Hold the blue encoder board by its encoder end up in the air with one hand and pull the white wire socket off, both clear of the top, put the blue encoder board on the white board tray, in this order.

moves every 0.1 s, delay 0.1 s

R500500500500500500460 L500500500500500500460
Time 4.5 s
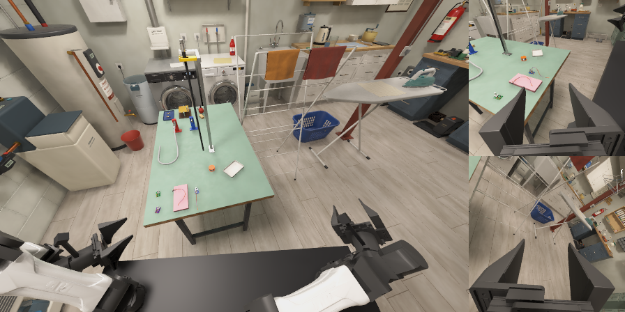C548 R594626311530530591577436496075 L409640295576525560563489424075

R496500502499498498460 L501500501501502503460
R490499504498495494460 L502501502503506508460
R477502509496488488466 L506501504506512515500
R464507515494481483500 L510501506509518520461
R454512519493476480500 L513501507510522523500
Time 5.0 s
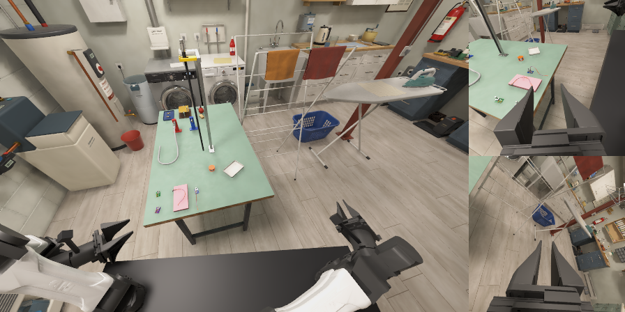C548 R588627313523530593570429506017 L411640296579532553556499417036

R453514520493475479500 L513501508511524523500
R452513521494475479500 L513501509512524523500
R451509522496475478500 L513501509513524522500
R451506521498474477500 L513500509513524522500
R451505520500474477500 L512500509514523522500
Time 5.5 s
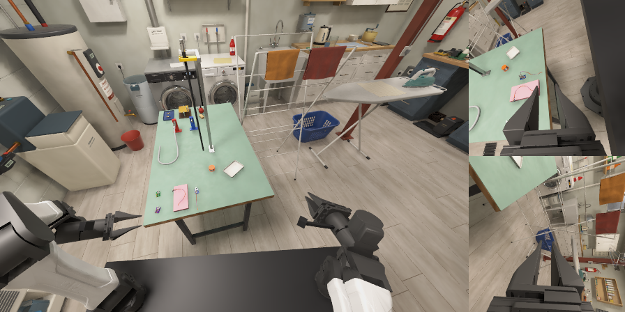C548 R563632323493537593531412537017 L417640300580554528514529405029

R452503520502473478500 L512500510515523521500
R452503520504473479500 L512499510516524520500
R451504520505473479500 L513499511516524520500
R450508519505472480500 L513499512517523520500
R450510518506471480500 L513499512518523520500
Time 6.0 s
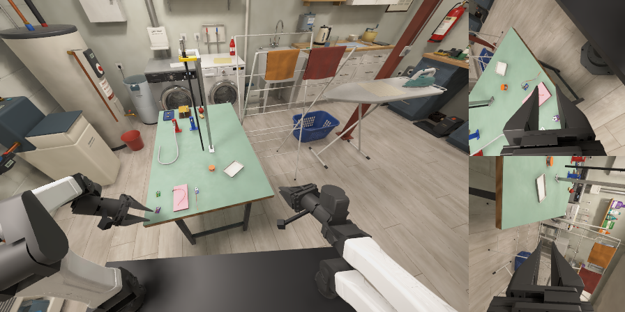C548 R539636332466541584480409537017 L424641304567573514465547419029

R452510518507472481500 L513497512518523519500
R453510519508472482500 L513496512519523518500
R453510519509472482500 L513496513520523518500
R454512517510471483500 L513498511519522517500
R453515514509471483500 L515499509519522516500
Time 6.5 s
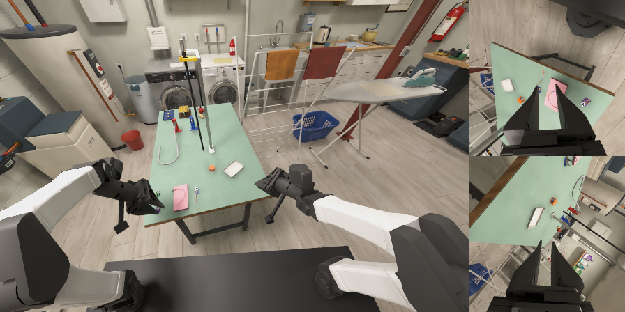C548 R517642341444547568441420506017 L431641310548587516425549455029

R453517513510471484500 L515500509520522515500
R453516513510471485500 L515500508521522515500
R454515514511470486500 L515500509521522514500
R454515514512470486500 L515499511522521513500
R455516513513470487500 L515498512523520512500
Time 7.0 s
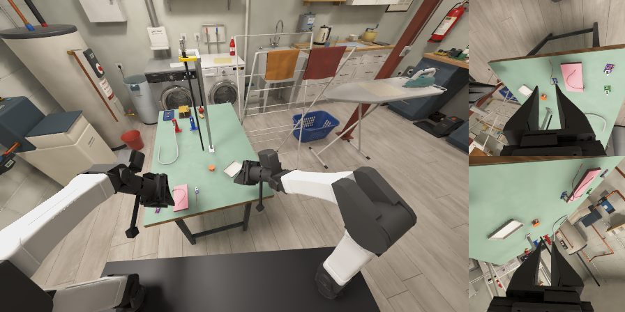C548 R494649348428552546431440459017 L438640315534589531406535503029

R455518512513470488500 L515498512524520512500
R456519511513470490500 L516498512525520511500
R457520509513470491500 L517498513526519510500
R458521508513470491500 L516497511524517508500
R458522508514470492500 L514497509521515506500
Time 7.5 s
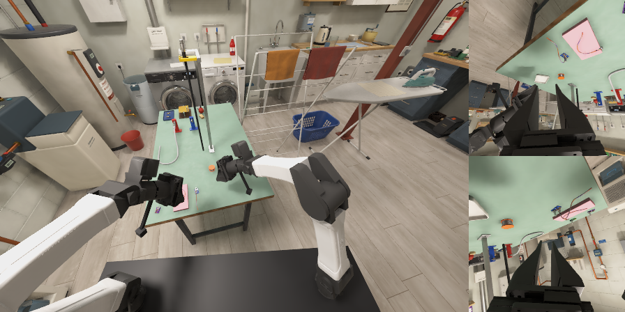C548 R473656355421557522453467418017 L446639321533577555410508543029

R459525507514469493500 L510498506515511504500
R461528505514469494500 L507500504510507502500
R466529502513472495500 L504500502506504501500
R473527499510476497500
R482523497507482498500
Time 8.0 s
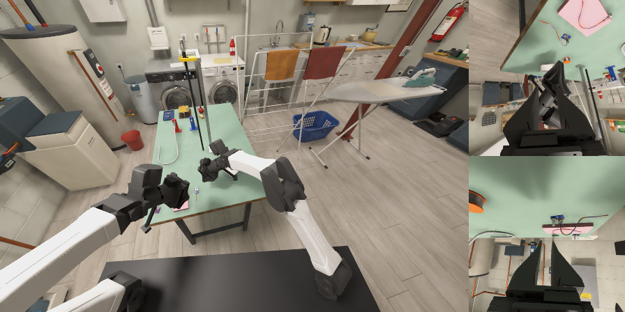C548 R455666359421562499497494400017 L450639324538567564417495555029

R488519496504488498500
R494513496502494499500
R497509497500497499500
R498507497
hold
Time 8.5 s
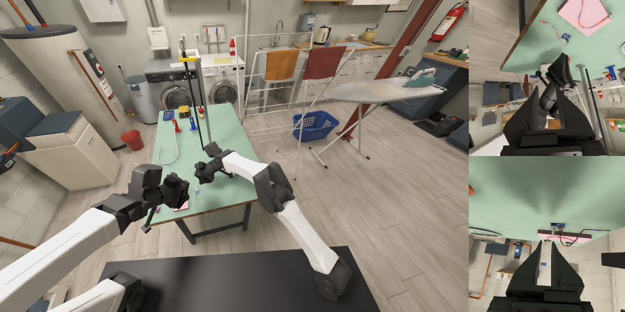C548 R451670359423563493510501401017 L450639324538567564417495555029

hold
R497507496499499500500
R493510495498499501500
R490515493497498501500
R488521490496498501500
R489521490496498501500
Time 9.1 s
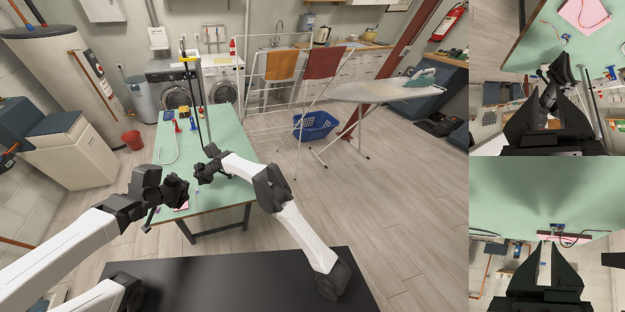C548 R450671358423563492511500401017 L450639324538567564417495555029

R491517491496498500500
R492512494497498500500
R493509496
R495507496498499500500
hold
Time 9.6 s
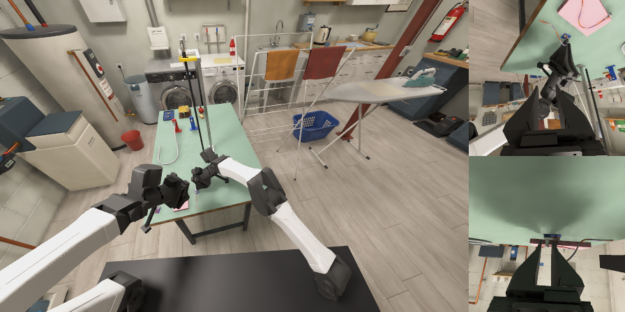C548 R446678355423562487513496401017 L450639324538567564417495555029

hold
hold
R500507495498499500495
hold
R499507495498499499496
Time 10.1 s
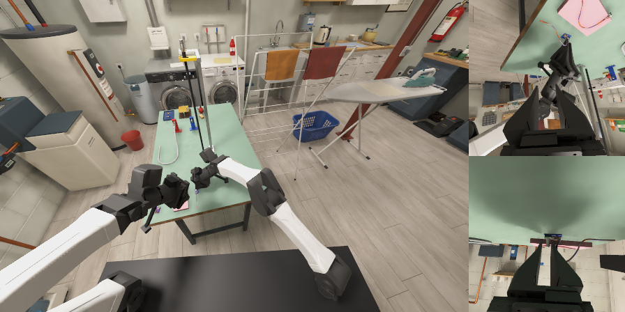C548 R445678356422561487513496401012 L450639324538567564417495555029

hold
R500506497498500499497
hold
hold
hold
R500498499499502500500 L501502501500500500488
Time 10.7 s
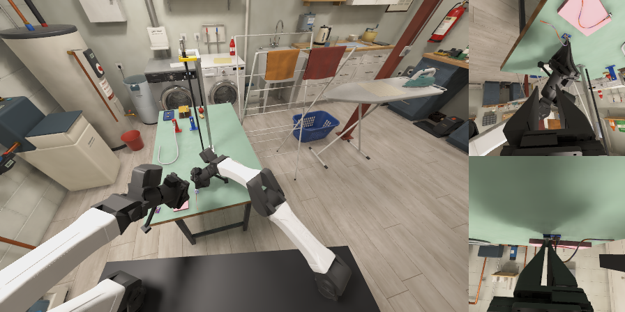C548 R445678355422562486514495401005 L450639324538567564417495555029

R499488501498506501504 L502504502
R501479499495511501500 L503505503500499500500
R502469499493515501500 L504505503
R504460502493518503500 L504504505501500499500
R506457506494520504500 L505504507501500499500
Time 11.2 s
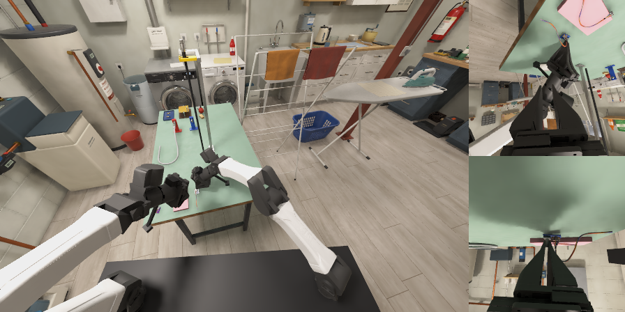C548 R446676355422561490503489401005 L450639325537567565416495554017

R508460502494519503500 L506504508502500498500
R511465500493519502500 L507504509502499498500
R514470497492519502500 L509504510502499498500
R516473496492519502500 L510505511502500498500
R519475495492520502500 L509506512503500498500
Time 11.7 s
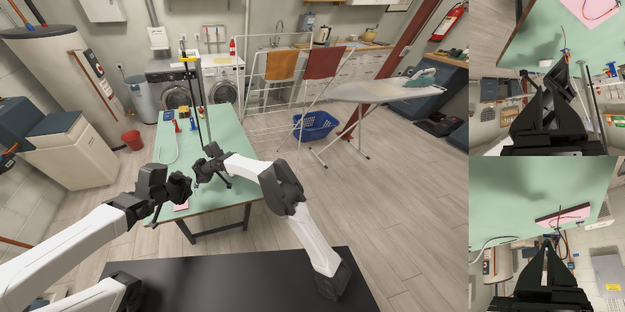C548 R451660354420559509470473408005 L453640329539563567416495553017

R519475495492519502500 L508506512503499498500
R520476494492519502500 L508507511503499498500
R521477494493519503500 L508508511502499498500
R520481494494518503500 L508509510502499498500
R518483495494515502500 L508509510502499498500
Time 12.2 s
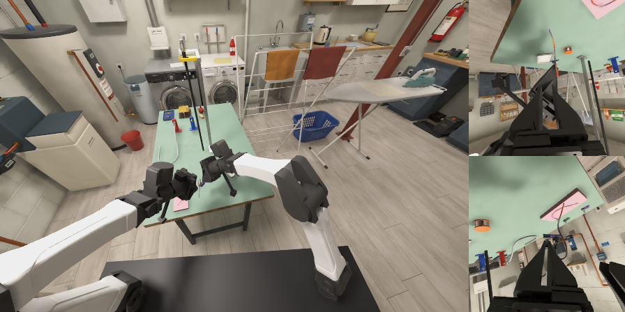C548 R460652350425561524444460428005 L457642335540558571415495552017

R514487496496511502500 L507509509503500499500
R510490498498508501500 L506508508502500499500
R506493499 L504507505501500499500
L503505503
R503495500500501501500
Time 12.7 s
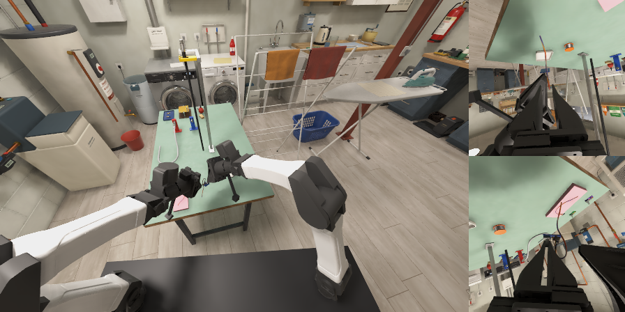C548 R466648348428562531434454440005 L460644339541554573415495552017

hold
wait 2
R501492501
hold
L501504501500499499500
L501506503
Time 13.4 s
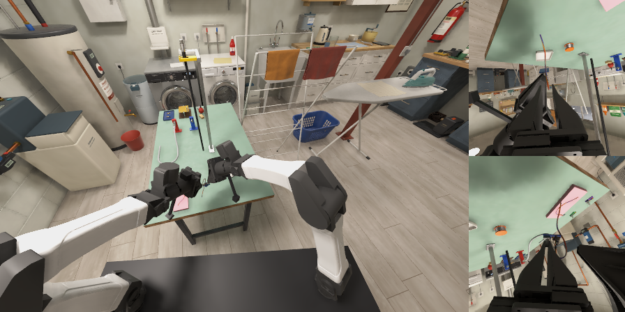C548 R466649348429563531434454441005 L460644340541554573415495552017

L502509505500499498500
L504511506500499497500
L507510508500500497500
L511506511501501497500
L510504512
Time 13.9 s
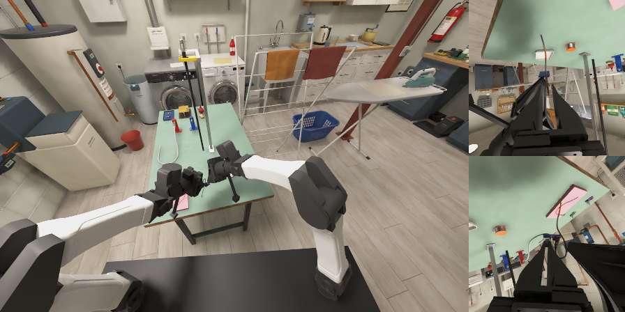C548 R466649348429563531434454441005 L462648343543551574414498551017

L508502513502500499500
L507500511
L506500508502500499500
L504499506
hold
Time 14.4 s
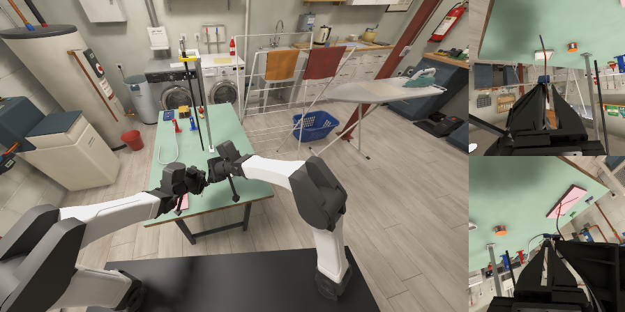C548 R466649348429563531434454441005 L464650347543550575414498551017

hold
L503498503501500500490
L502501501500500500500
L500505499
L499506498499500500500
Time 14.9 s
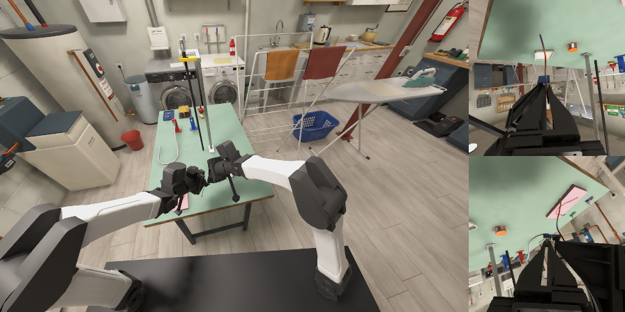C548 R466649348429563531434454441005 L464650347543550575414498551005

L499507497499500500500
L499508497
L499509497
L499508497
hold
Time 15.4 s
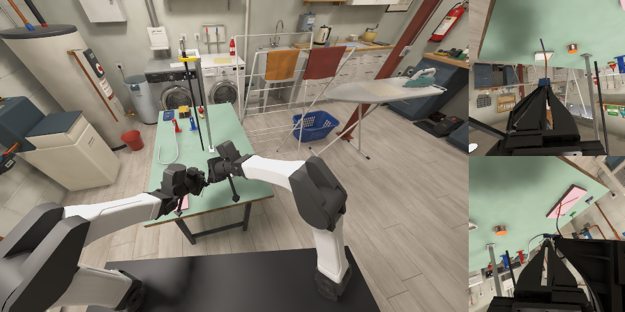C548 R466649348429563531433454441005 L464651347543550575414498550005

L499507497
hold
hold
L499507497498500500497
hold
hold
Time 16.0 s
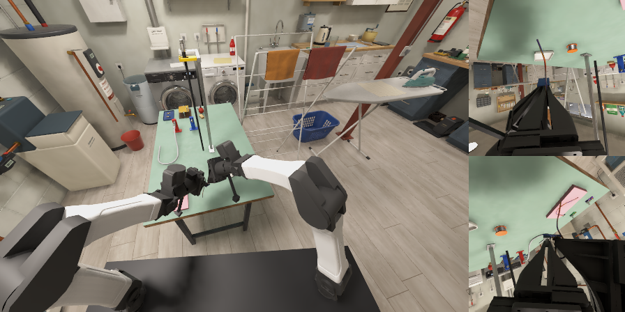C548 R466649348429563531433454441005 L464651347543549576414498550002

hold
hold
L499507497498500500505
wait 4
R502501498499500499500 L501497502501500499500
R503510495498499498500 L503488507504500498500
R505516493496499496500 L504482510506500498500
R507521491495499495500 L505476513508500497500
R509526489494499494500 L505471515509500496500
R511531486493499493500 L506466516511500495500
R512534484492499491500 L508462518513500495500
R513538483491499490500 L509457520514501494500
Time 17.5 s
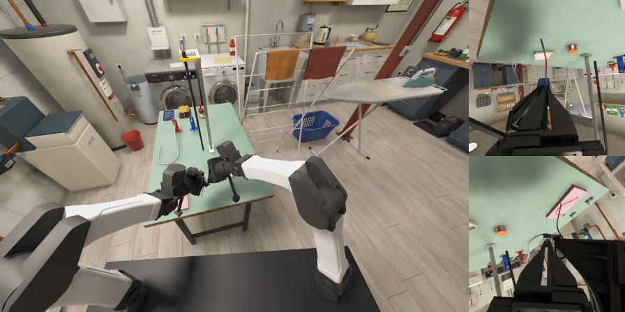C548 R466650347429563531434454441005 L463651347543549576413498550002

R515540482490499489500 L508454521515500493500
R516542481 L509451522516501493500
R515541481490499489500 L508453522
L506469515511500496500
R506517493 L502485506
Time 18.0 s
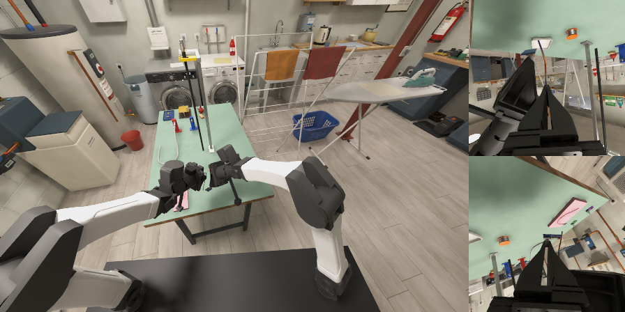C548 R468656344432568526432454443005 L465642351545540580414497550002

hold
hold
hold
hold
hold
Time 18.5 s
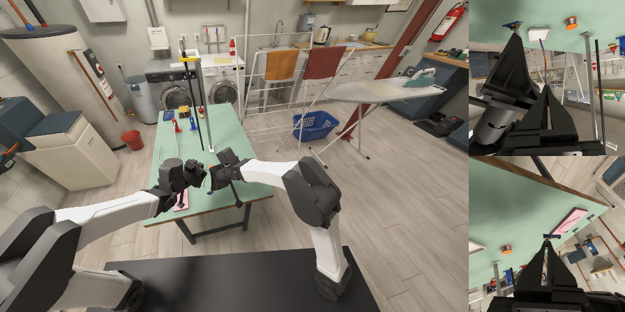C548 R469659343434571524431454444005 L466640352545537581413496550002

R505505505501498499500 L496499496500499501500
R509505514503496499500 L491505491497499502500
R514505528507492499500 L488512485494499504500
R520503541511489499500 L489520482492499505500
R525501549514487499500 L491532482489499506500
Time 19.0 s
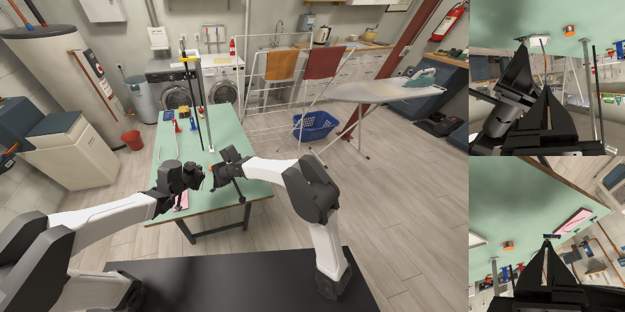C548 R473660350433570524435459436005 L463643349543543580413496549002

R527501549515487499500 L492540486488499507500
R525503547514487499500 L492542495488498507500
R523507544513487498500 L491541502488497506500
R522510543513488498500 L492540506488498506500
R523513541512489499500 L491538510489498506500
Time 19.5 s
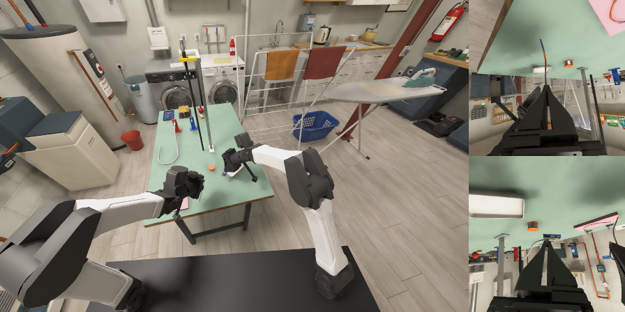C548 R485661373429565526451480415005 L460661345536561571412497548002

R521515536511490499500 L491535511490498506500
R519518531509491499500 L491532511491499505500
R516521526505494499500 L491527512494500503500
R512524520502497500500 L490523513
R508524513 L490519512
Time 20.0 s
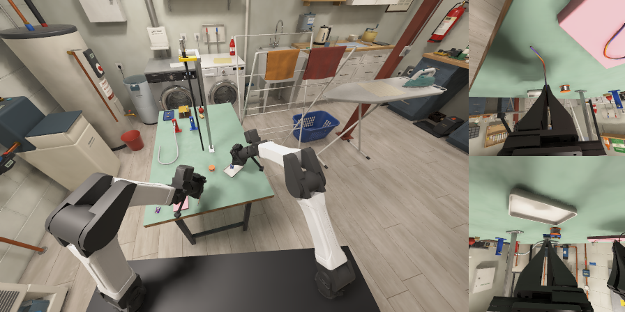C548 R493667389426562527462495407005 L456675350531572562412497547002

R504524508 L491516512
R502522505 L492511511500500500500
R501521502499499500500 L493508510
R501516500 L495505508
R501511501 L497504506
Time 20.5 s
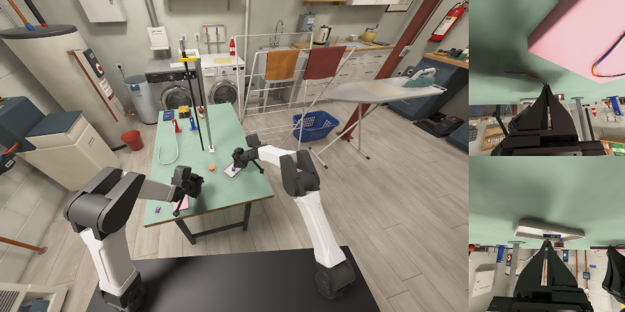C548 R495677391426562526463494407005 L452682354530573561412497547002

R500507501
R500506501500500501500
hold
hold
R501508498499500500535 L499503503500500500540
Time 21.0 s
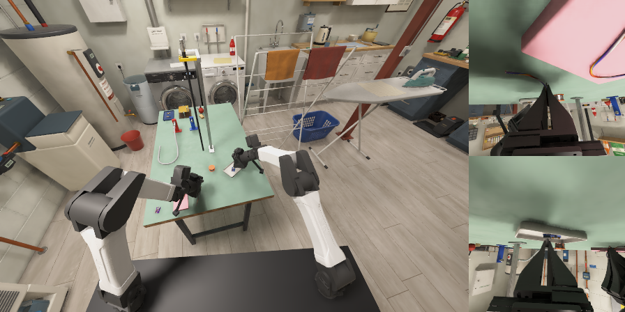C548 R495677392426562527463495407005 L452682355530573562412497547002

L499503503500500500540
L499503503500500501540
L499503503500500501540
L498503502500500500540
L498503501500500500540
